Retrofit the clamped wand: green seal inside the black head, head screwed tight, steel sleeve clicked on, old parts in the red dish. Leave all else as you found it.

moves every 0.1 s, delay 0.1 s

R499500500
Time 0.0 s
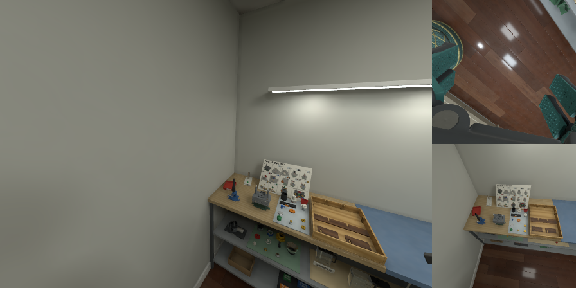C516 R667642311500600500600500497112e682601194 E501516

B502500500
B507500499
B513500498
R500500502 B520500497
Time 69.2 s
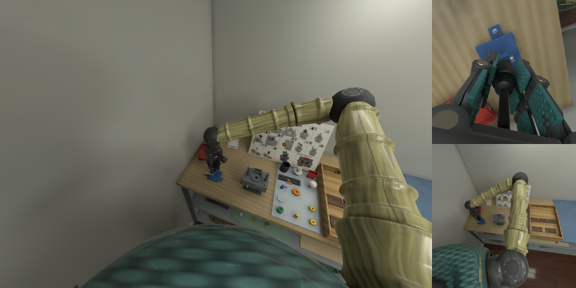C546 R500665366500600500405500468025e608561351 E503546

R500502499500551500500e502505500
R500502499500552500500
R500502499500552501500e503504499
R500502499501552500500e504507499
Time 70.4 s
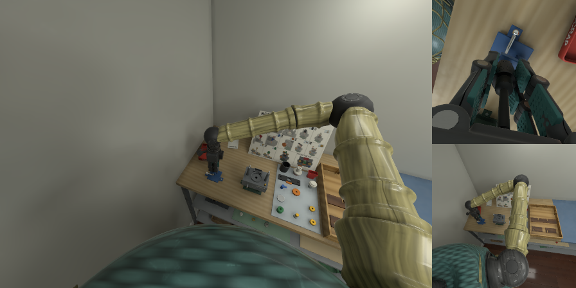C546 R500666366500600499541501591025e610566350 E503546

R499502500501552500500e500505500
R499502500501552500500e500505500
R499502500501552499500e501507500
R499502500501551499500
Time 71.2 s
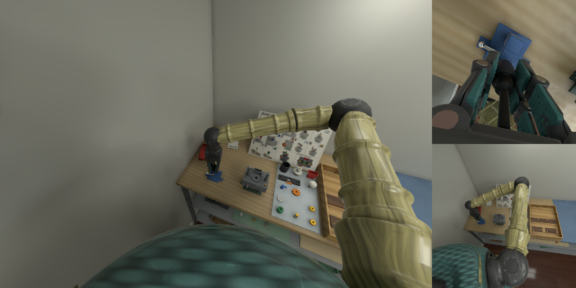C546 R500666366500600500592500461025e612570350 E503546

R500502500500550500500e499507500
R500502500500534499500
R500502500500514500500
hold
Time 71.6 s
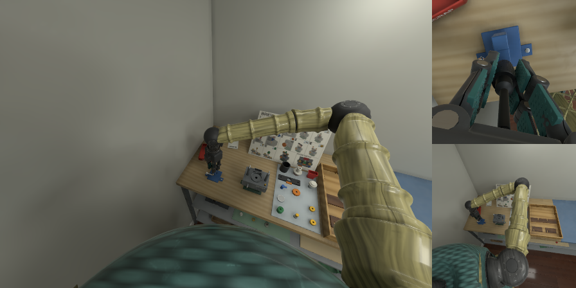C546 R500666366499600500563500422025e612571350 E503546

hold
R500501500500500500513
R500500500500496500500
R500499500500478499500e498498501
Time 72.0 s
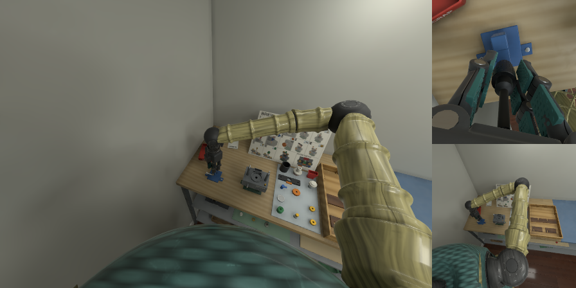C546 R500666366500600500564500423038e612571350 E503546

R500499500500459499500e497497501
R499500499500451500500
R499500499500449500500e500496500
R500497501500449500500
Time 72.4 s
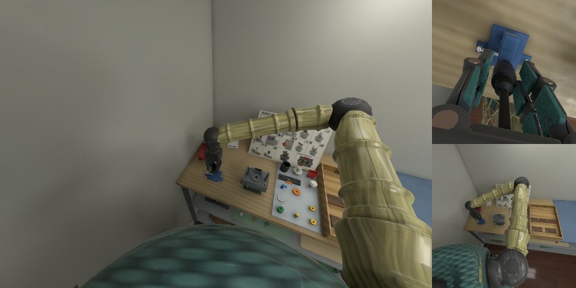C546 R500665366500600500598500481038e611568350 E503546

R500500500500449500500e500496500
R499500500500449500500e500499500
R500500500500448499500
R500500500500448499500e498494501
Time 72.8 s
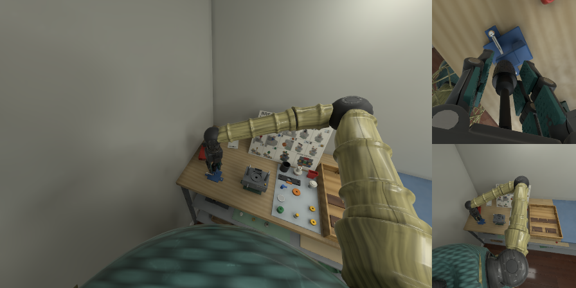C546 R500665366500600500583500555038e611566350 E503546

R499500499500449500500e500498500
R500500499499449500500e500498500
R501500500500448500500e499496500
R500500501500449500500e499497500
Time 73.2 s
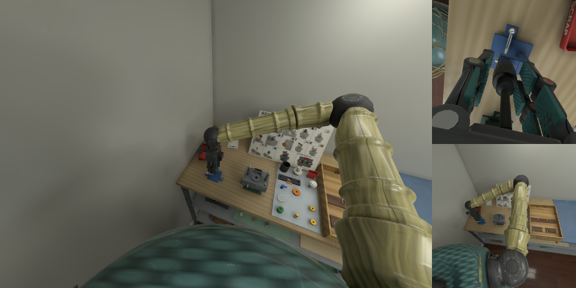C546 R500666366500600500520500598038e610565350 E503546

R499500500500449500500
R499499500500449500500e497496501
R500499500500448500500e500498500
R500501499500449500500e500498500
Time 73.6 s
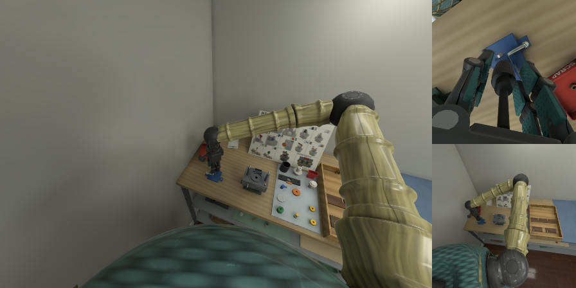C546 R500666366500600500446500584038e610564351 E503546

R500500500500449500500e499497500
R500499501500449500500e499496500
R500500499500449500500e499498500
R500500499500448500500e500497500
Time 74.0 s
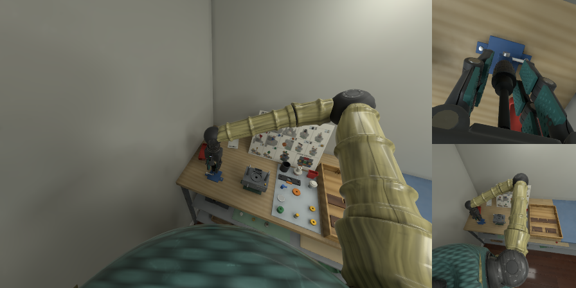C546 R500665366500600500402500522038e609562350 E503546

R500500500500448500500e497497501
R500500500500449500500e499497500
R499500500500451500500e500498500
R499500500500459500500
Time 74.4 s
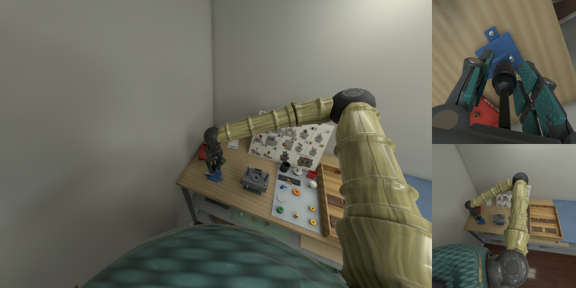C546 R500666366500600500415500448038e609561351 E503546

R500499500500471500500e500498500
R500500499500485500500
R500500500500495500500
hold
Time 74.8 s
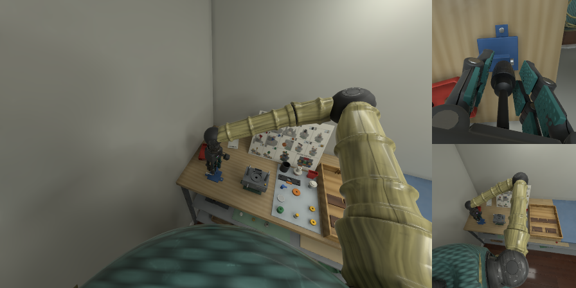C546 R500666366500600500432500426038e608561351 E503546

R499500500500500500462
hold
hold
hold
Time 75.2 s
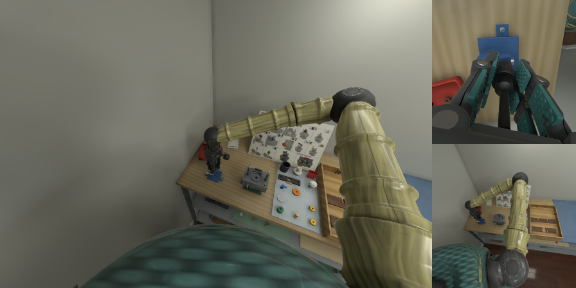C546 R500666366500600500432500426025e608561351 E503546

R500500499500504500500
R500500499500522500500e500501500
R500500499500541500500e500503500
R500500499500549500500e500503500
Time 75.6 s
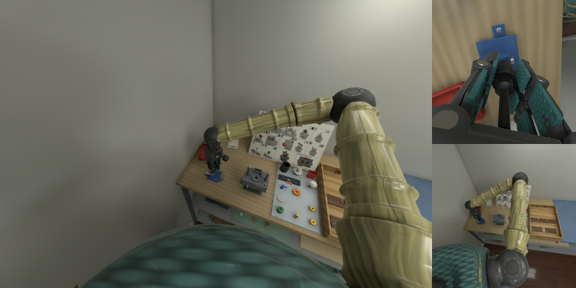C546 R500666366500600500413500451025e609561351 E503546

R500500499500551500500e500503500
R500500499500551500500e500503500
R500500499500551500500e500504500
R500500499500551500500e500504500
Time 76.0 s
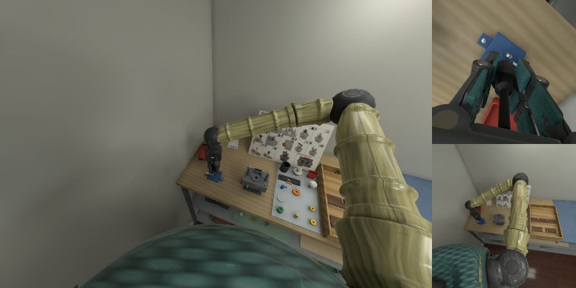C546 R500666366500600500403500525025e609562350 E503546

R500500499500551500500e500504500
R500500499500552500500e500504500
R500500499500552500500e500504500
R500500499500551500500e500504500
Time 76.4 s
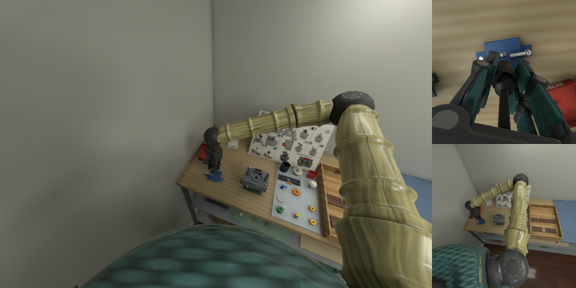C546 R500666366500600500449500586025e610564350 E503546

R500500499500551500500e500504500
R500500499500551500500e500504500
R500500499500551500500e500505500
R500500499500551500500e500504500
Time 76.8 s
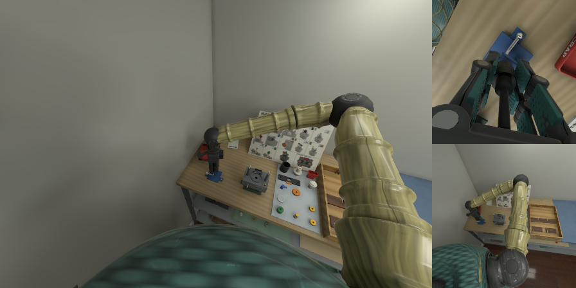C546 R500666366500600500523500597025e610566350 E503546

R500500499500551500500e500503500
R499500500500551500500e500504500
R499500500500551500500e500505500
R500500500500551500500e503507499
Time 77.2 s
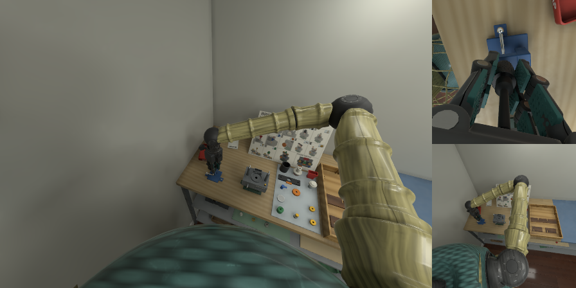C546 R500666366500600500585500553025e611567350 E503546

R500500500500551500500e503506499
R500500499500551500500e500503500
R500500499500551500500e500504500
R499500500500551500500e500507500
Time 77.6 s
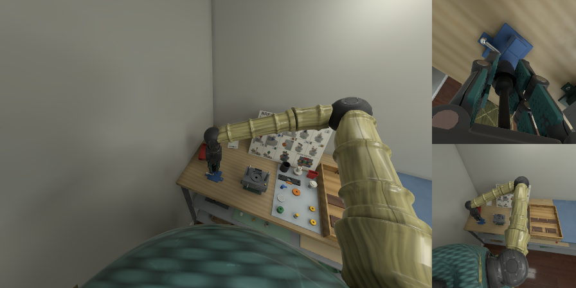C546 R500666366500600500598500479025e611569350 E503546

R500500500500551500500
R500500499500550500500e500504500
R500500499500534500500
R500500499500513500500
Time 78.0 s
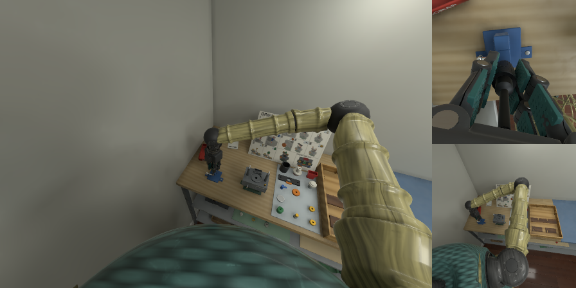C546 R500668366500600500564500423025e612572350 E503546

hold
R500500499500500500500
hold
R500500499500500500513
hold
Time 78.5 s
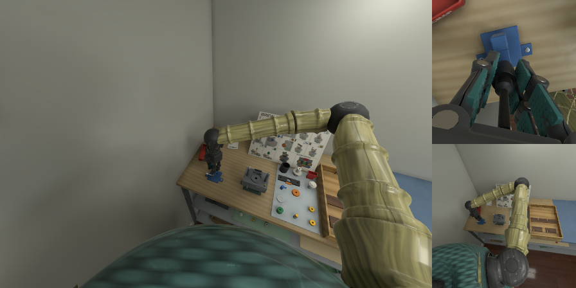C546 R500668366500600500562500422025e612572350 E503546

hold
hold
R499499501500498500500
R499499500500482500500
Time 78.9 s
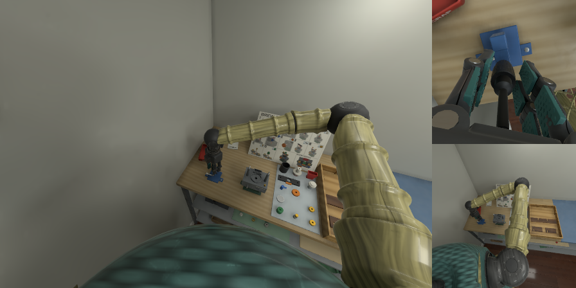C546 R500668366500600500563500422038e612572350 E503546

R500500500500462500500e497495501
R500500500500452500500e500497500
R500500500500449500500e500496500
R500500499500448499500e497497501
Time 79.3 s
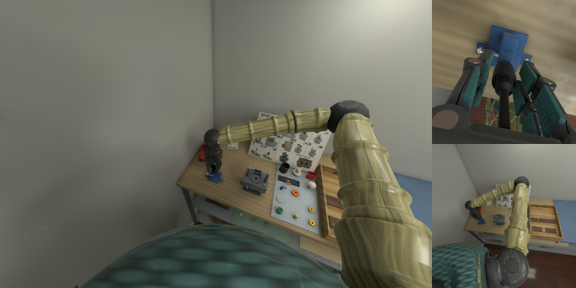C546 R500668366500600500597500477038e611570350 E503546

R499498500500448500500
R499500499500449500500e497494501
R500500500500449500500e499496500
R500500500500449500500e499497500
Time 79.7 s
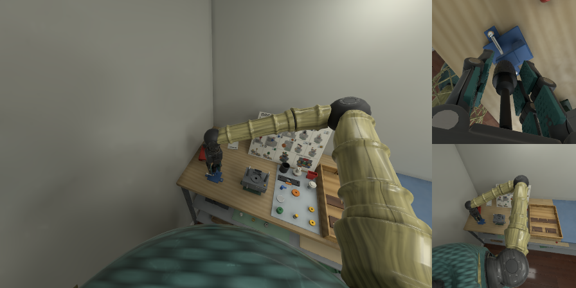C546 R500668366500600500585500552038e611567350 E503546

R500500500500449500500e499496500
R500498501500448500500e497493501
R500500500500448499500e498496501
R499500500500449500500e497496501
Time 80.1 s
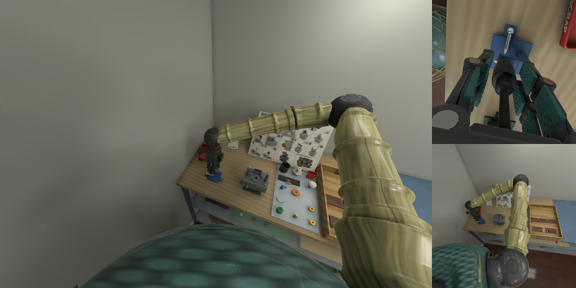C546 R500668366500600500524500597038e610566351 E503546

R500501499500449500500e499497500
R500499500500448500500e499496500
R500500499500449500500e499497500
R500499500500449500500e499496500
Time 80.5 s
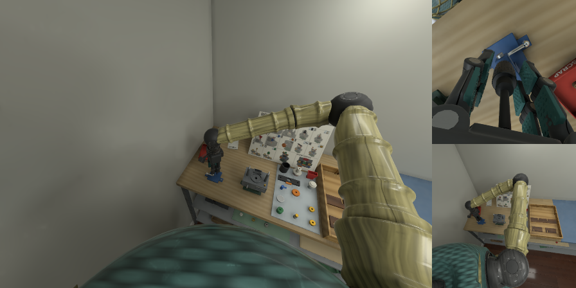C546 R500667366500600500449500586038e609564351 E503546

R500499500500449500500e499496500
R500500500500449500500e499496500
R500500500500448500500e499497500
R499500500500448500500e497497501
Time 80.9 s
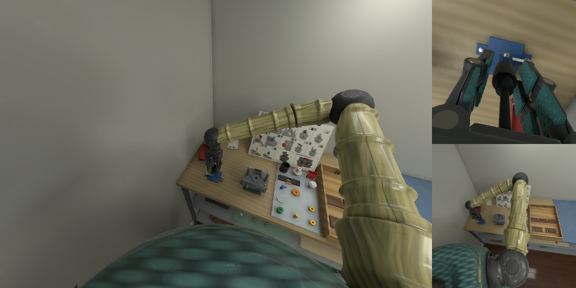C546 R500667366500600500403500525038e609562351 E503546

R499500500500449500500e497497501
R500500500500449500500e499497500
R500500500500449500500e499498500
R500499500500457500500
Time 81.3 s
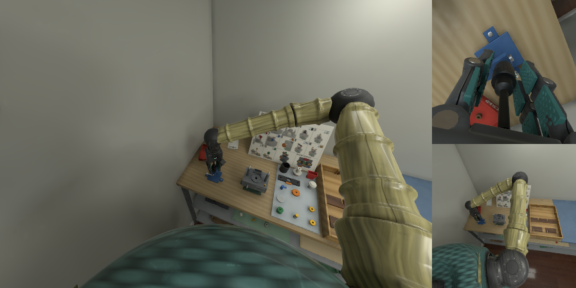C546 R500667366500600500413500451038e608561351 E503546

R500500500500468500500e500498500
R499500500500482500500
hold
hold
